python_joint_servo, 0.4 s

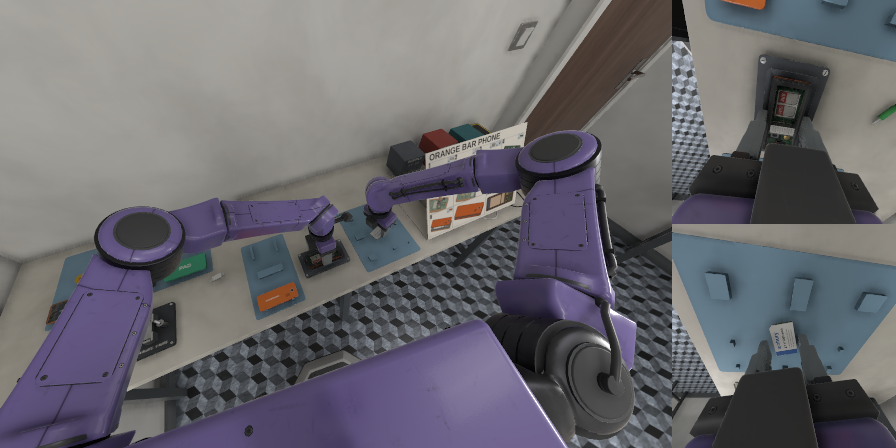R joints 110 45 39 103 -76 -67 -40, 497 -295 886, 8 -18 -98, 91 41 0, 41. L joints 95 -5 59 75 85 72 -28, 460 -85 886, 0 0 -100, 99 12 0, 48. Torso joints 825. Base. Head -17 54. Camera 120 -22 1531, 56 -17 -81, -29 -96 0
right.servo_j([1.915, 0.786, 0.686, 1.791, -1.325, -1.177, -0.695])
right.gripper.move(0.041)
left.servo_j([1.658, -0.093, 1.023, 1.308, 1.481, 1.253, -0.491])
left.gripper.move(0.048)
torso.move(0.825)
base.move(0.000, 0.000, 0.000)
head.move(-0.299, 0.950)

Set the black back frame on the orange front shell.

right.servo_j([1.880, 0.768, 0.681, 1.765, -1.350, -1.142, -0.698])
left.servo_j([1.653, -0.095, 1.021, 1.303, 1.480, 1.250, -0.490])
left.gripper.move(0.044)
